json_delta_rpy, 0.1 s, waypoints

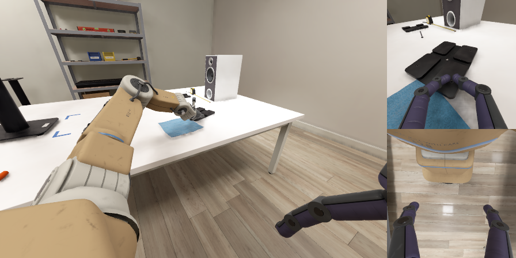R 317 44 186, -16 0 -99, 0 100 0, 126, tips 0 -74 146, 0 74 147. L 573 798 29, 60 67 -44, 75 -67 0, 2, tips 0 10 146, 0 -9 147. Camera 179 84 360, 41 79 -46, 89 -46 0

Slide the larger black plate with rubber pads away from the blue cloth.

{"right": {"position": {"x": -0.3, "y": -0.8, "z": 0.1}, "rotation": {"roll": -0.2, "pitch": -0.5, "yaw": 0.0}}, "left": {"position": {"x": 1.7, "y": 2.7, "z": -8.9}, "rotation": {"roll": -0.1, "pitch": -0.1, "yaw": 0.1}, "index": {"index_x": 0.0, "index_y": -0.3, "index_z": 0.1}}}
